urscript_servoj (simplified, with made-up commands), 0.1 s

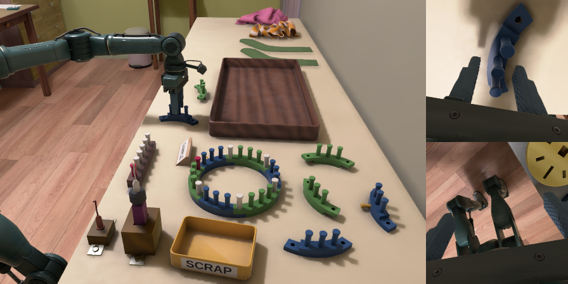R joints 119 66 -80 127 -57 111 -95, 294 -252 227, 0 0 -100, -28 -96 0, 110. L joints 88 60 -84 58 87 -93 -4, 523 514 47, 0 0 -100, -5 -100 0, 41. Torso joints 330. Base. Camera 852 -508 554, -17 84 -52, 98 20 0
right: servoj([2.0707, 1.1461, -1.3896, 2.2141, -0.9964, 1.9298, -1.6630])
right: rq_move(0)
left: servoj([1.5324, 1.0401, -1.4702, 1.0156, 1.5216, -1.6176, -0.0760])
left: rq_move(159)
set_torso([0.330])
set_base([0.000, 0.000, 0.0000])

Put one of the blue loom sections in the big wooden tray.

left: servoj([1.4877, 1.0178, -1.4687, 0.9828, 1.5189, -1.5706, -0.0862])
set_base([0.000, 0.000, 0.0001])
